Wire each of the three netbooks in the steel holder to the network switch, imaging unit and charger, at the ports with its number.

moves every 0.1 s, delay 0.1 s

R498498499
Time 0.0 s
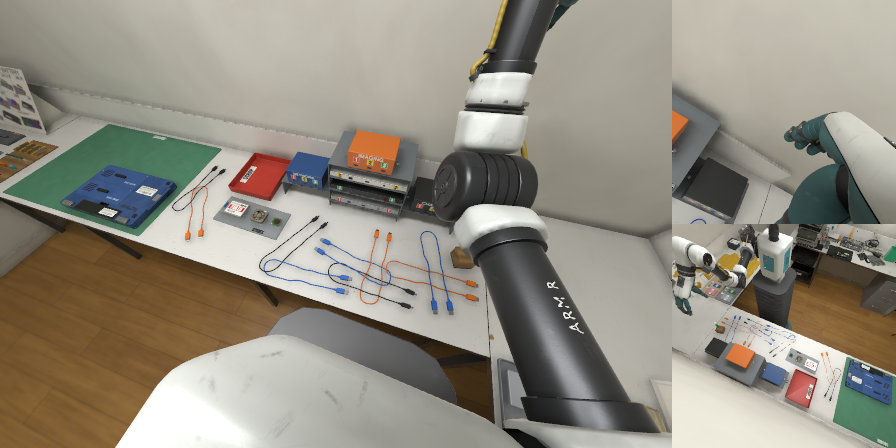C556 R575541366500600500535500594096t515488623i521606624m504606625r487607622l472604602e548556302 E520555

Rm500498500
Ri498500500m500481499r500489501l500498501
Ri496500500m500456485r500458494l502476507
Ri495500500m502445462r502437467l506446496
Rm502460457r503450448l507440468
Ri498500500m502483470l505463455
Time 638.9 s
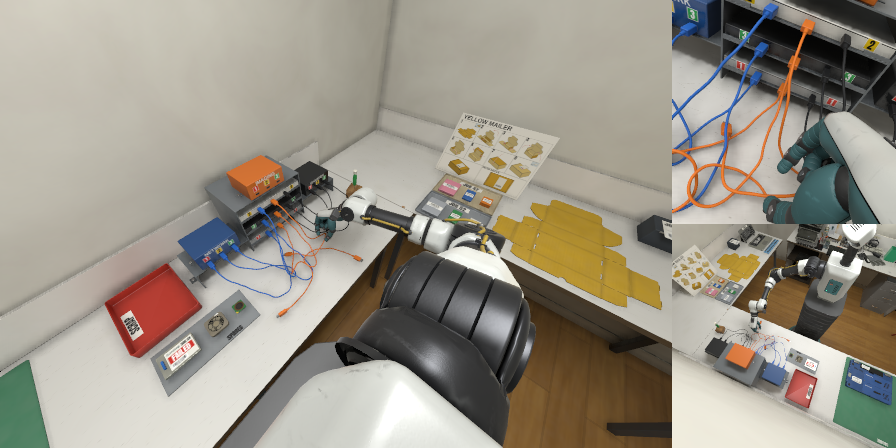C548 R488660378477594475426500567014t515527624i515567626m507543575r490540566l479539559e572597317 E450548

R499499499
hold
R499500499499500499500t500501500i500498499
R497507499495500494500t501506499i501493498m500500499r500500499l500500499
R494514500490500489500t500501500i500499500m499500500r499500500l500500501
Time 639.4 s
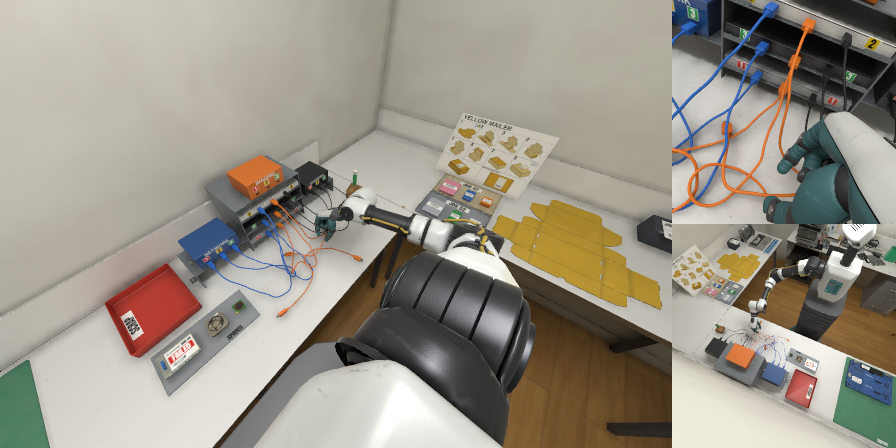C548 R488661378480594472426504567011t515528624i515564625m507543574r490540566l479539559e569600317 E450548

R490518500487500486500t501508498i501493498m500500499r500500499l500500499
R490518499488500486500t501515496i502486496m500500497r500500497l500500497
R493511498492500491500t502519494i503482494l501500497
Rt499493502i499508502m500500501r500500501l500500501
R501499499500500499500i498513504l500500502
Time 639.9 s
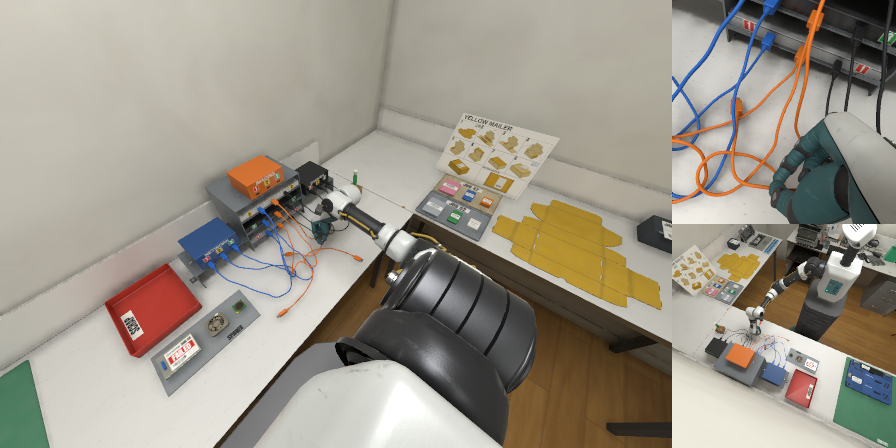C548 R485668377496590457429527565000t516541621i517552622m506543571r490540563l479539557e552611317 E450548

hold
Rl500500501
R499499498t500502500i500499500
R498504495503497501500t500502500
R497509492505494503500t500501500
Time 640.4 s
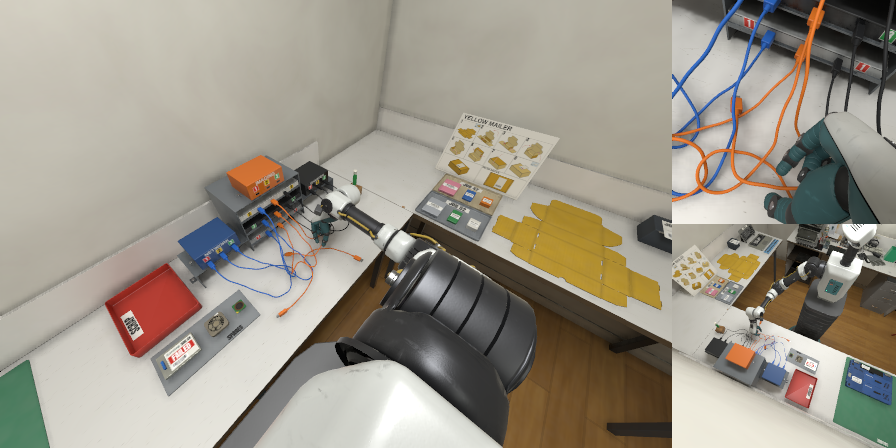C548 R485668377496590458429527565008t515531624i515564625m506544574r490540566l478539559e551612317 E450548

R497512490506492504500
R498511490506492504500
R498507493504495503500
hold
hold
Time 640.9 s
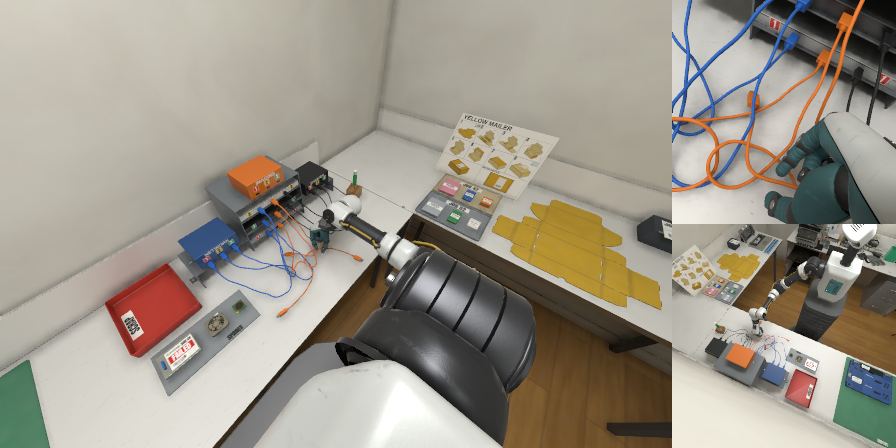C548 R484674374495594465420517558007t515531624i516563625m506544574r490540566l478539559e553614313 E450548

Rt500504500i500495500
hold
Rt500504500i500495500
Rt500504500i501495500
Rt500504500i501495500
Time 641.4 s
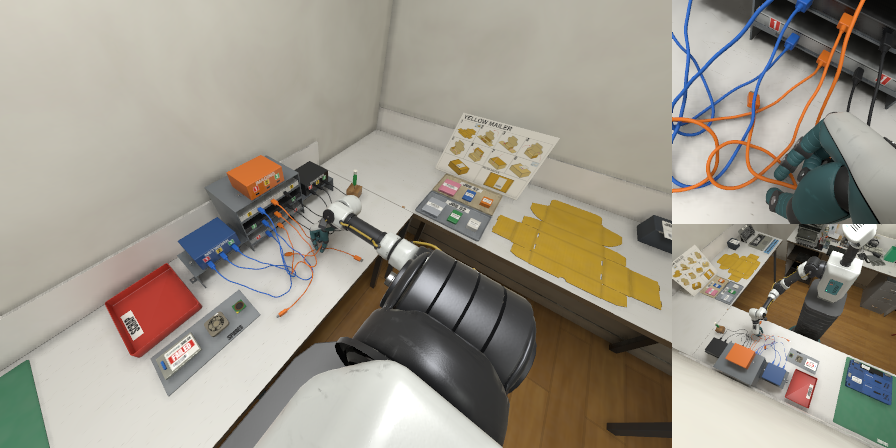C548 R484674374495593465421517558000t515536624i516557626m506544574r490540566l478539559e553614313 E450548

Rt500504500i501494500
Rt500504500i501495499
Rt500505500i501494499
Rt500506499i501494498
Rt500507499
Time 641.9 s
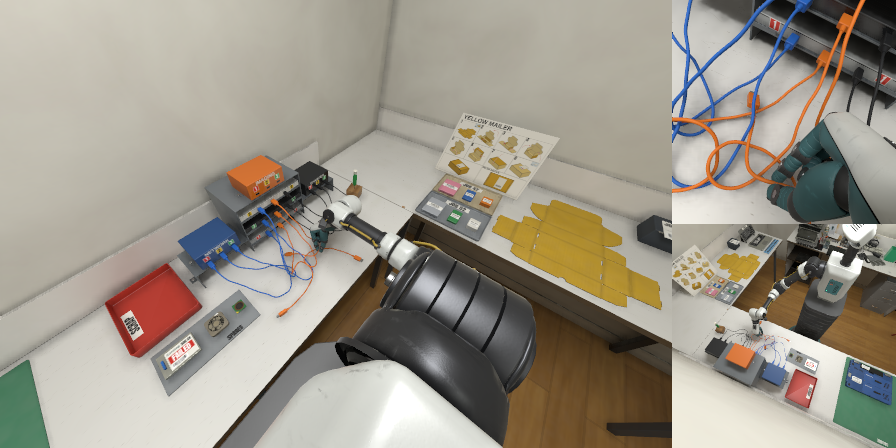C548 R484674374495593465421517558000t515539625i517554626m506544574r490540566l478539559e553614313 E450548

Rt500505499i500496499
Rt500508497i501491497m500500499r500500499l501500499
Rt501513495i502486495m500500497r500500497l501500497
Rt501516494i503483494
Rm500500497r500500497l501500497
